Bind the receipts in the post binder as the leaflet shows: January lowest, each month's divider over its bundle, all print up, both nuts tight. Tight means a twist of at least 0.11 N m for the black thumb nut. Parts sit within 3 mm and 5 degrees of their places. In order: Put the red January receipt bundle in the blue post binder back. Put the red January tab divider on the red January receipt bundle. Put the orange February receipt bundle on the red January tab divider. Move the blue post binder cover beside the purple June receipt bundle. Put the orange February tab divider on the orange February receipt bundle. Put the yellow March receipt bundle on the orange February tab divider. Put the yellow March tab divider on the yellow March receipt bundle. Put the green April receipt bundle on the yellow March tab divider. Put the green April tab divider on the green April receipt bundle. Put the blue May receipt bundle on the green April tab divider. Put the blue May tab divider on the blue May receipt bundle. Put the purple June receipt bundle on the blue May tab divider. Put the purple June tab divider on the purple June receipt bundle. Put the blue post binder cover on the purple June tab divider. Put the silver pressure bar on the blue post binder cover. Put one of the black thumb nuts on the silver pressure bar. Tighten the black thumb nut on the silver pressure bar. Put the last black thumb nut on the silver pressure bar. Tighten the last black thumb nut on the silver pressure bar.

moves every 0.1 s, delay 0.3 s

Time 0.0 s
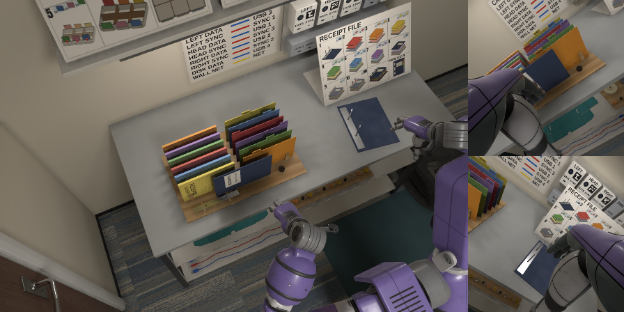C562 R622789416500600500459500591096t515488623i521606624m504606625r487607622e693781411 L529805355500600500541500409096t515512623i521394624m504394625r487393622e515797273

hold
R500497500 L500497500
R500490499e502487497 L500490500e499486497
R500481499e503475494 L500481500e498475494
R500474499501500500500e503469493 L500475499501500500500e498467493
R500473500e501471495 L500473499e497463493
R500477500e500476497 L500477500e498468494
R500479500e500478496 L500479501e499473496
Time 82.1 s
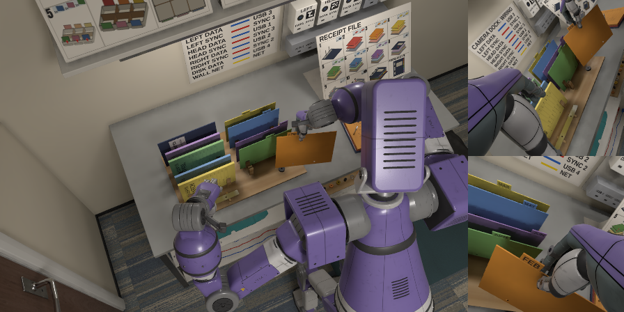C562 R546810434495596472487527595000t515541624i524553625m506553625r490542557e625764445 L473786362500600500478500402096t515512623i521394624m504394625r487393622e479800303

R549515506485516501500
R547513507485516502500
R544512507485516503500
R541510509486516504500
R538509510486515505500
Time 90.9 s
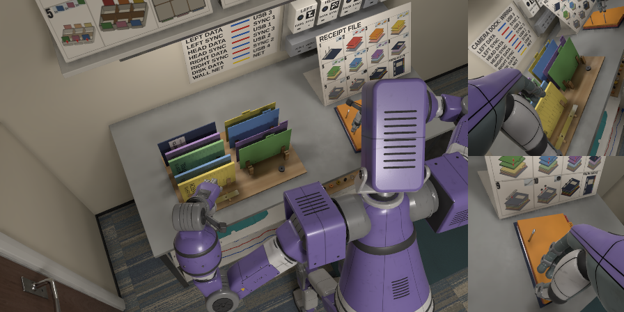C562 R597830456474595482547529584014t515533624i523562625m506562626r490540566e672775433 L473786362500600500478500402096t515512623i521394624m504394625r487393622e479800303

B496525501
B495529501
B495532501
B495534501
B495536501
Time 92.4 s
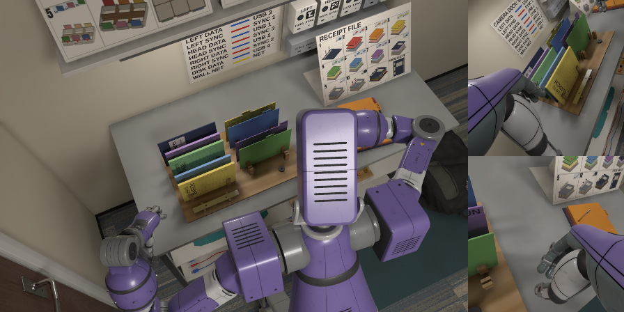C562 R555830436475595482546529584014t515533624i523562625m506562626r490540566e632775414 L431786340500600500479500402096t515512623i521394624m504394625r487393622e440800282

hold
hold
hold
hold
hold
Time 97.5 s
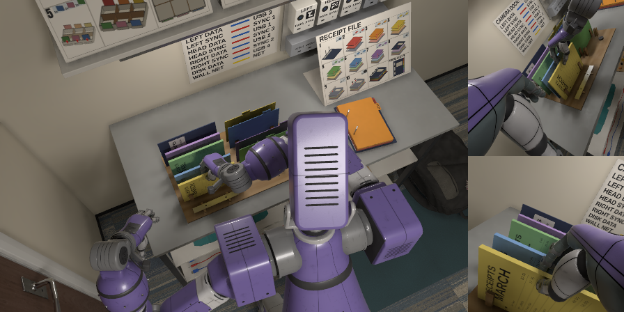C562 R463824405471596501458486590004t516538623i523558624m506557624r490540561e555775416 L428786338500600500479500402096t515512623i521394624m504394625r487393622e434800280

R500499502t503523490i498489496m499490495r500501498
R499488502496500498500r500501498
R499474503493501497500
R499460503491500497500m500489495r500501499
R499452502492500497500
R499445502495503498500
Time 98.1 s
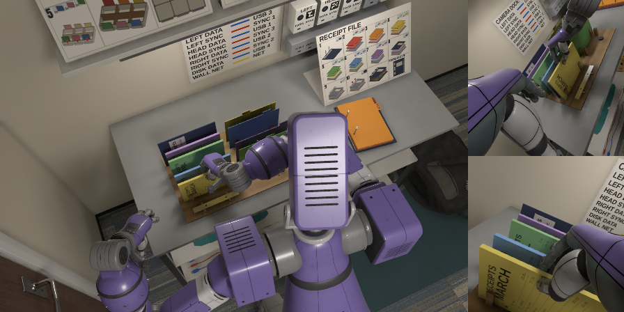C562 R463822405472596499458488590002t515540623i523557625m505557624r490542557e555774416 L427786338500600500479500402096t515512623i521394624m504394625r487393622e434800280

R500443500498507499500e494460496
R500443500499509500500e494446492
R500446499500511500500e494440486
R500460499500513500500e494450484
R500477499500513500500e492467485
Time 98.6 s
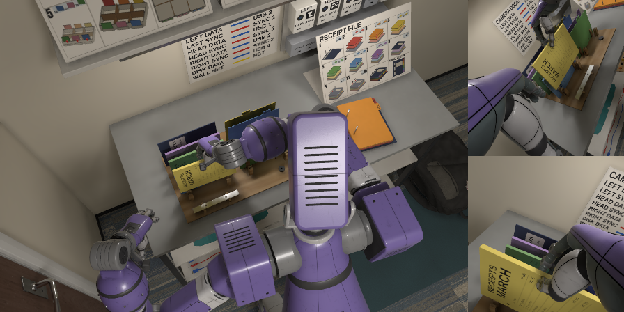C562 R462797406476597490463500593002t515539623i523557625m506557624r490543556e553759416 L427786338500600500479500402096t515512623i521394624m504394625r487393622e434800280

R500489500500509500500e494482490
hold
hold
hold
hold
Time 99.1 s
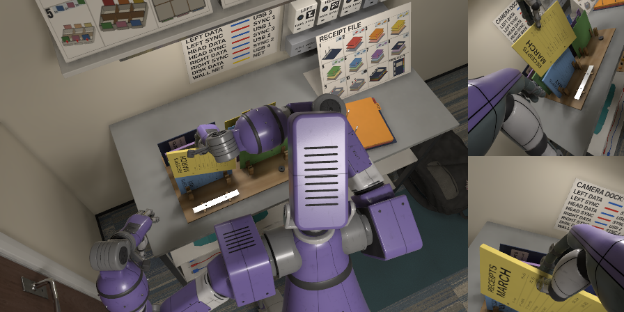C562 R462779405474596495482500598002t515539623i523557625m506557624r490543556e550737409 L427786338500600500479500402096t515512623i521394624m504394625r487393622e434800280

B500497500
B501492500
B502486500
B503481500
Rt502522490 B504476500
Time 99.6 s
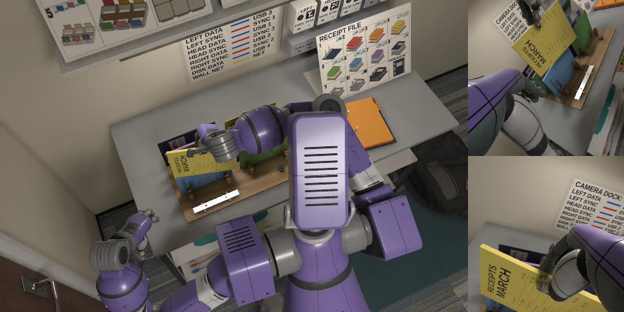C562 R462779406474597495483500598002t515539623i523557625m506557624r490543556e551737409 L428786338500600500479500402096t515512623i521394624m504394625r487393622e435800280

B505472500
B505468500
B505466499
B505464499
B506463500
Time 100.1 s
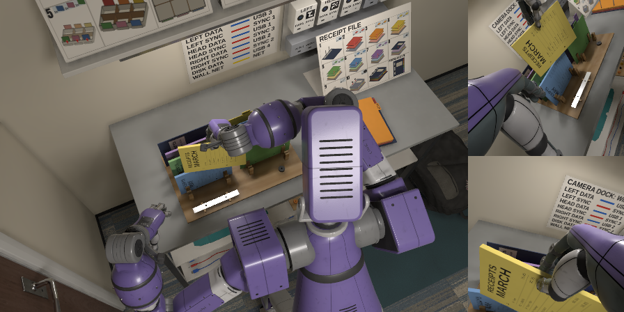C562 R472779411474597495483500598002t515539623i523557625m506557624r490543556e560737414 L437786343500600500479500402096t515512623i521394624m504394625r487393622e444800285

B506463500
B506465500
B505466500
B505470500
B504473499
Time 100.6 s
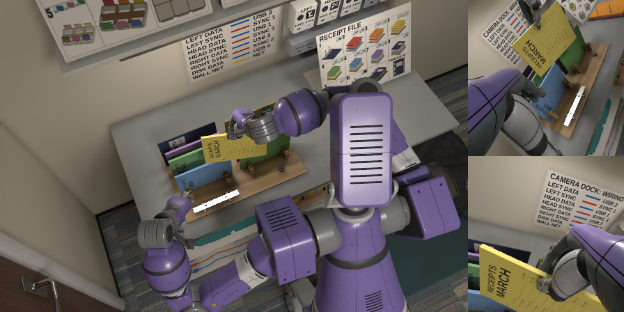C562 R490779420474596495483500598002t515539623i523557625m506557624r490543556e578737423 L455786352500600500479500402096t515512623i521394624m504394625r487393622e461800294

B503477499
B503481500
B502487500
B501493500
hold
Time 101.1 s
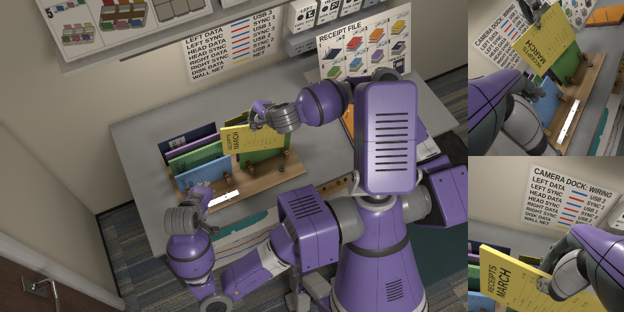C562 R504779427474596495483500599002t515539623i523557625m506557624r490543556e592737430 L469786360500600500479500402096t515512623i521394624m504394625r487393622e476800301

hold
hold
hold
hold
R513502502497503500500
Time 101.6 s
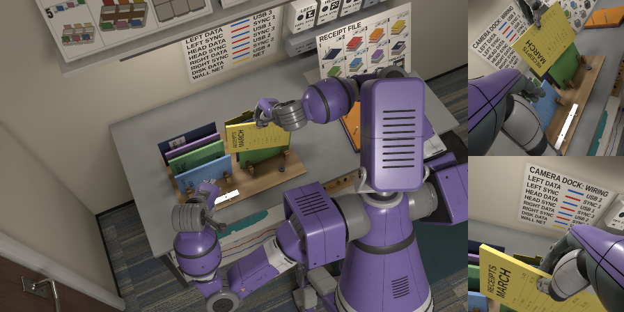C562 R507779428474596495483500599002t515539623i523557625m506557624r490543556e595737431 L472786361500600500479500402096t515512623i521394624m504394625r487393622e479800303

R528505504493506500500e522497509
R543508508489509500500
R552510509486511499500
R553514509485512499500
R553518508485512500500
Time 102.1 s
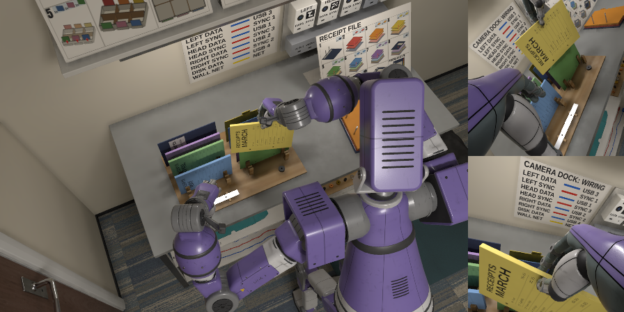C562 R512781429474596492487505599002t515539623i523557625m506557624r490543556e600737434 L472786361500600500479500402096t515512623i521394624m504394625r487393622e479800303

R553522507485513501500
R553525507485513502500
R553526508484513503500
R551526508484513504500e558523498
R551526508484514504500
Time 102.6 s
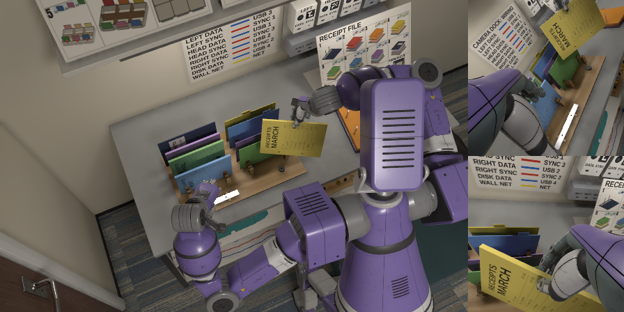C562 R539789434470592474508530595002t515539623i523557625m506557624r490543556e624744443 L472786361500600500479500402096t515512623i521394624m504394625r487393622e479800303

R552526508484515505500
R550524509484515507500
R547523510485514508500
R545522511486514508500
R542520512486514509500e545513467
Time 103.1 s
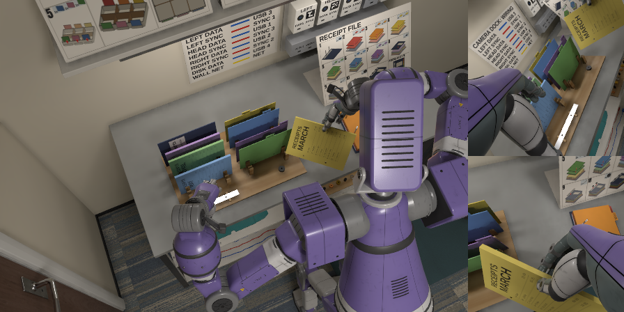C562 R566802439455579458527557578002t515539623i523557625m506557624r490543556e656758442 L472786361500600500479500402096t515512623i521394624m504394625r487393622e479800303

R540518514487515510500
R539517515488515510500
R538517517489514510500
R535514519490514511500
R535513521490514512500t501523490
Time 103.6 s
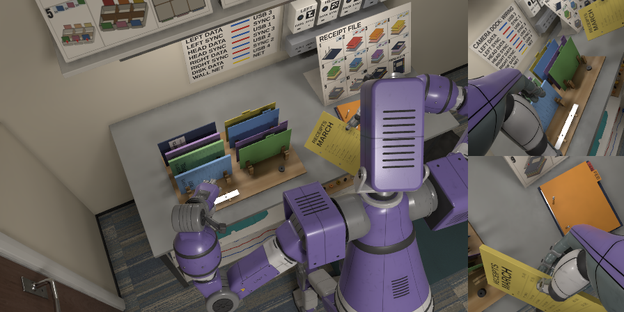C562 R589813445432558455534579551002t515539623i523557624m506556624r490543556e683767426 L472786361500600501479500402096t515512623i521394624m504394625r487393622e479800303

R534512521491514512500
R534512524492514512500
R534511526493515512500
R533509527494514512500
R533509528494513513500
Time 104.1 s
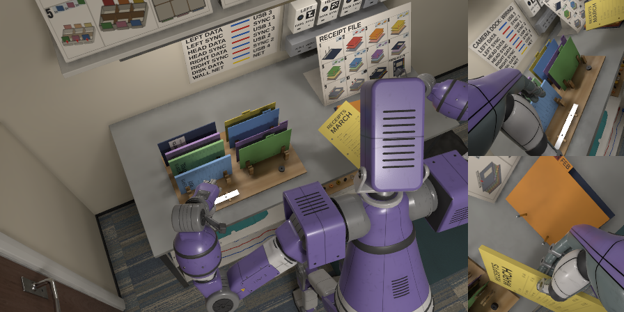C562 R605819456414537464528592528003t514539623i523556624m506556624r490543556e695770413 L472786361500600500479500402096t515512623i521394624m504394625r487393622e479800303

R533509530495513513500
R530509529496513512500
R524513523497510509500
R515516514498507506500
R507511507
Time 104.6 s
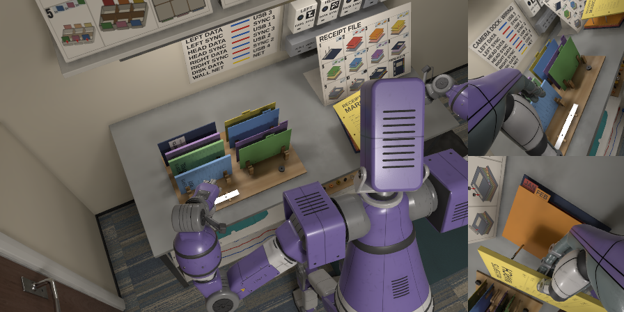C562 R623824473401510487509599510003t514538624i523556624m506556624r490543556e697773410 L472786361500600500479500402096t515512623i521394624m504394625r487393622e479800303

R502504502
R500500500t503524489
hold
hold
hold
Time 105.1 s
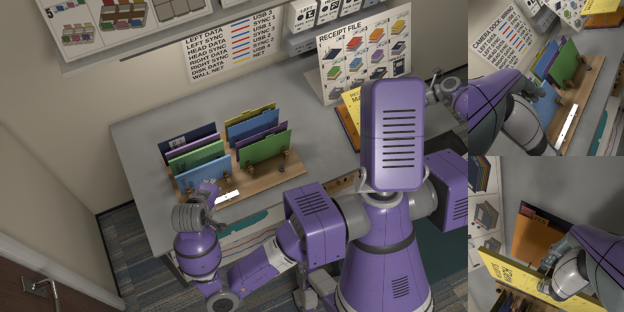C562 R630829481400501497500600506003t514538624i523556624m506556624r490543556e695777412 L472786361500600500479500402096t515512623i521394624m504394625r487393622e479800303

R499499499500500501500
hold
hold
hold
R500504501497499502500e496500506
R500508501494499503500
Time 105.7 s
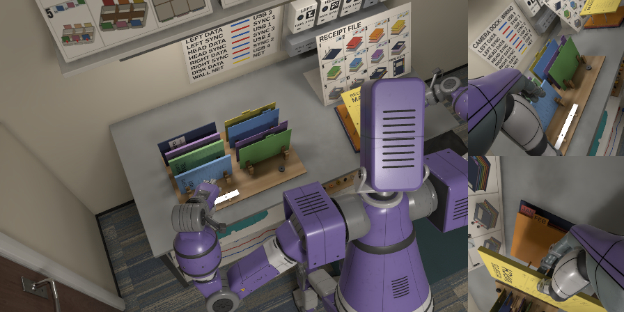C562 R630829481400500498500600506003t514538624i523556624m506556624r490543556e695777412 L472786361500600500479500402096t515512623i521394624m504394625r487393622e479800303

R500507501
R500505500498499501500
R500504500t504525489
R500505499
R500506499
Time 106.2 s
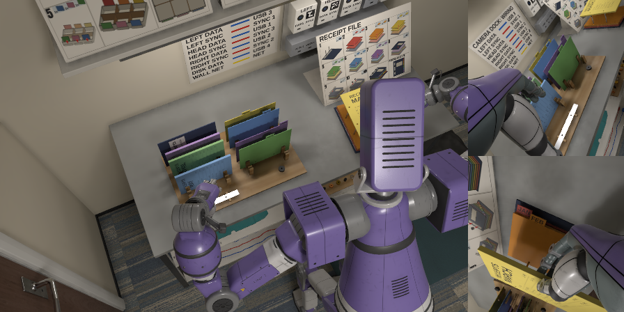C562 R630832481400498497498600500003t514538624i523556624m506556624r490543556e693777414 L472786361500600500479500402096t515512623i521394624m504394625r487393622e479800303

R500507500
hold
hold
R499500500
hold
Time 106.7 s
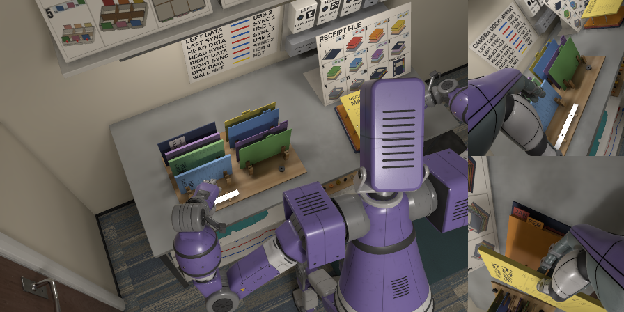C562 R630835481400498496498600500003t514538624i523556624m506556624r490543556e692779415 L472786361500600500479500402096t515512623i521394624m504394625r487393622e479800303

R499501500500500499500t503519492i499493497m500492496
R499502500501500495500t501507498i500498499m500497499
R498503500502500491500t500499500i500501500m500501500
R498505499503500488500i500501500
R497507499504500485500t500498500i500502500m500502500
R497507499504500483500t500498500i500503500m500502500
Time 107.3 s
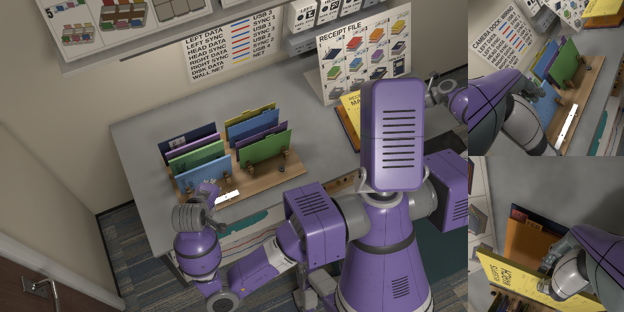C562 R631836481400501496501600501003t514538624i523556624m506557624r490543556e692779415 L472786361500600500479500402096t515512623i521394624m504394625r487393622e479800303

R497507499504500484500t500493500i500505500m500505500r500499502
R497507499504500484500i500506501m500505501r500499505
R497507500504500484500t501495500i500507501m500505501r500498506
R498507500504500484500i501505501m500504501r500498506
R497507499504500484500i501503500r500499505
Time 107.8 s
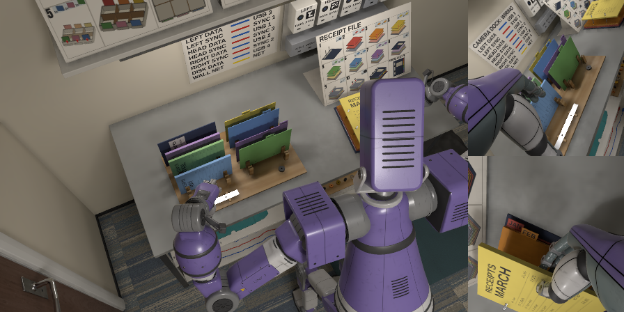C562 R630840481404527497526596508011t514534624i523561624m506561624r490542556e694775414 L472786361500600500479500402096t515512623i521394624m504394625r487393622e479800303

R497507499504500483500m500501500r500500504
R497507500504500484500m500499500
R498507500504500485500i500499500
R500506500503500486500i500498500m500498500
R506503501502500490500i500497500
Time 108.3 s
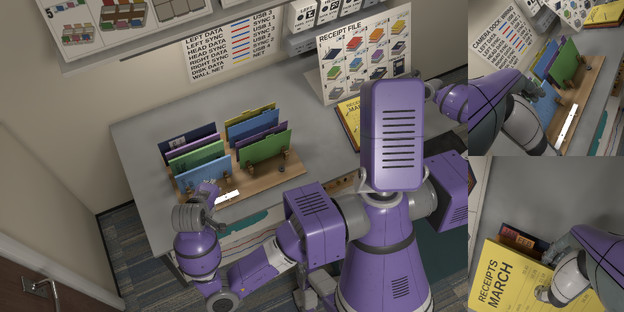C562 R629845480416554500553583516024t514529624i524569626m506567625r490540565e693773415 L472786361500600500479500402096t515512623i521394624m504394625r487393622e479800303

R511499503502500493500
R511489502502500493500i499497500e501492500
R504479499502498490500
R486476492502492489500i500498500
R467478484502484489500m500499500
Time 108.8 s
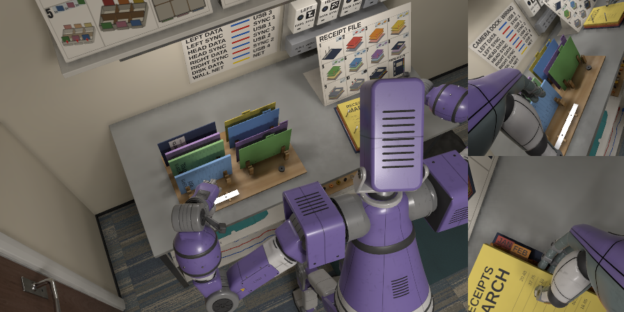C562 R631848481429570504570569521022t514529624i524567626m506566626r490540566e691773417 L472786361500600500479500402096t515512623i521394624m504394625r487393622e479800303

R456482480502480490500
R452484479502478492500
R450485480502477492500
R449484482502476492500e472492527
R448484485503477492500
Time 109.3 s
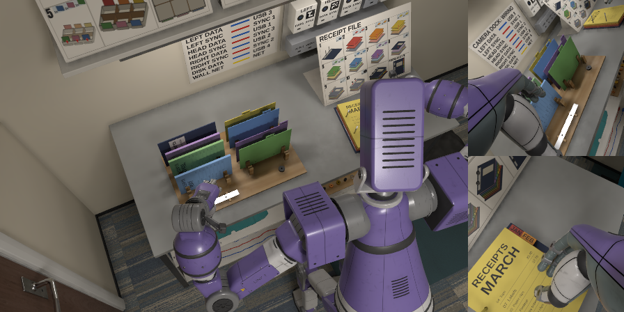C562 R622837475443582496575554539020t514529624i524565626m506565625r490540566e688769421 L472786361500600500479500402096t515512623i521394624m504394625r487393622e479800303

R446483487504477493500
R446483490504477493500
R444482492505477494500
R444483495506478495500
R445483497506479495500e452487517
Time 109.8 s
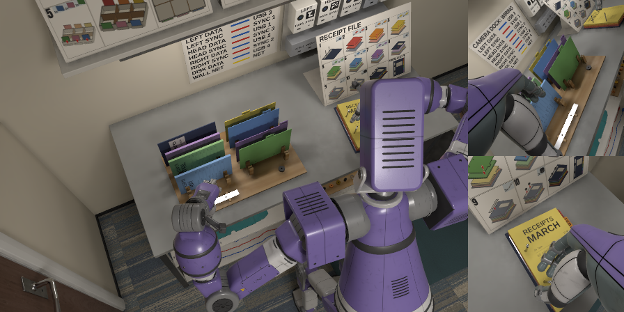C562 R598830465459590482561541568020t514529624i524565626m506565625r490540566e671766435 L472786361500600500479500402096t515512623i521394624m504394625r487393622e479800303

R446483499506480496500e452485513
R445483500506481497500
R445484502506482497500
R444483504507482498500
R446486505507482499500
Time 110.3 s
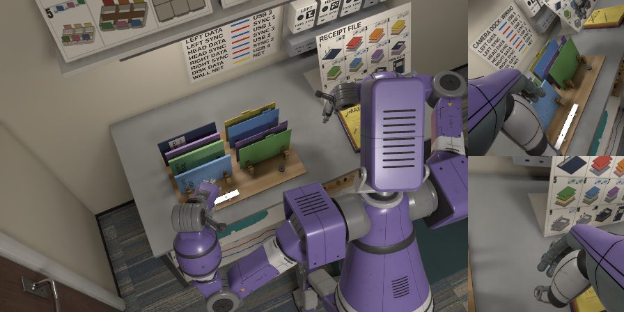C562 R567820461479595479528527592020t514529624i524565626m506565625r490540566e645760445 L472786361500600500479500402096t515512623i521394624m504394625r487393622e479799303

R446489505506483499500
R444490506507483500500
R445492507507484500500
R444493508507484500500
R443495509506484501500
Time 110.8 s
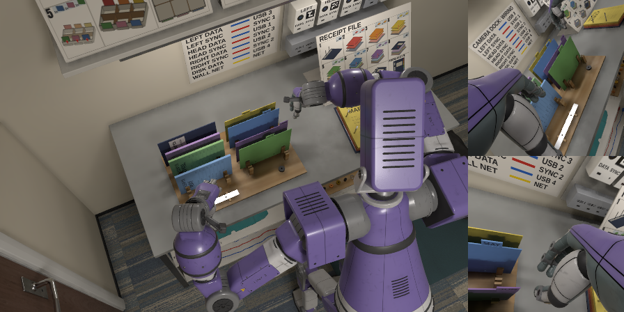C562 R538812462490598484497515599020t514529624i524565626m506565625r490540566e619756445 L472786361500600500479500402096t515512623i521394624m504394625r487393622e479799303

R445496509506485502500e456514484
R448499509506486502500
R462510507505490501500
R479517505503495501500
R492514503
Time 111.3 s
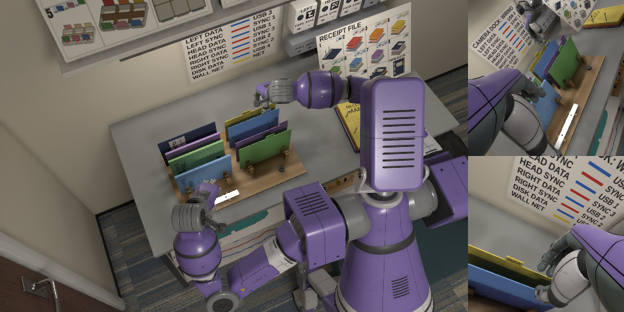C562 R508809465493599493468505595020t514529624i524565626m506565625r490540566e595758437 L472786361500600500479500402096t515512623i521394624m504394625r487393622e479800303

R498506502
R500501501501500501500
hold
hold
hold
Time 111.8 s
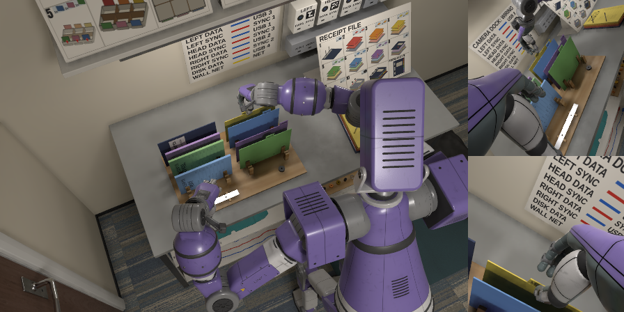C562 R496814466493600496459501591020t514529624i524565626m506565625r490540566e585763431 L472786361500600500479500402096t515512623i521394624m504394625r487393622e479800303

hold
R500507500t501503501i500494500m500495500
R500514499
R501516499t500504501m500495500
R500514500t500503499m500498499
R500508500t501510497i499495498m500495498r500500498
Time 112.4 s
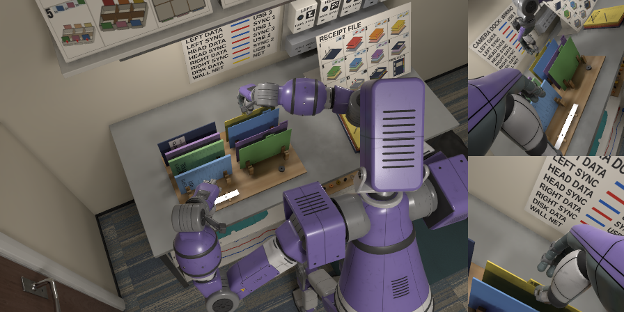C562 R496814466492600497459500591019t515530624i524564626m506564626r490540566e585764431 L472786361500600500479500402096t515512623i521394624m504394625r487393622e479800303

Rt500502500i499500500m500499500r500500501
Ri500501500m500501501r500500501
Rm500502501r500500501
Rt500501500i501498500m500498500
Rt500506500i500496500m500495500
